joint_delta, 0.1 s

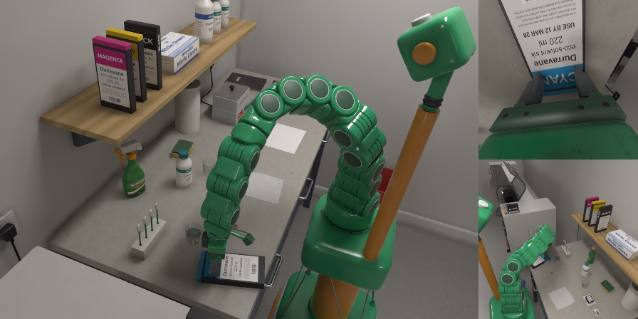R joints -69 7 26 26 -59 20 65, 385 418 37, 1 0 -100, -31 95 0, 60. Camera 103 1164 1016, 25 -77 -59, -93 -36 8

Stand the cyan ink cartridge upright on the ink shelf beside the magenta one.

R545492484526486488521501
